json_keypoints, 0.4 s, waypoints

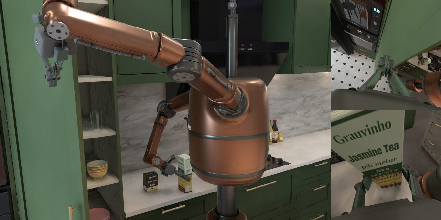R 208 -408 99, -71 -41 -57, -50 86 0, 83. L 617 520 802, 41 -58 -70, -76 -64 8, 0. Camera 236 1355 841, 5 -99 -16, -100 -4 -3
{"right": {"points": [293.2, -358.4, 167.5, 234.3, -452.5, 98.7, 182.5, -363.3, 98.4]}, "left": {"points": [567.3, 589.6, 886.5, 609.3, 513.5, 803.1, 624.6, 526.3, 801.6]}}

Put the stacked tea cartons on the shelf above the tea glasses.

{"right": {"points": [295.8, -355.9, 204.2, 236.4, -448.7, 135.7, 185.9, -363.9, 135.5]}, "left": {"points": [567.5, 589.7, 886.4, 609.3, 513.4, 803.1, 624.9, 526.5, 801.4]}}
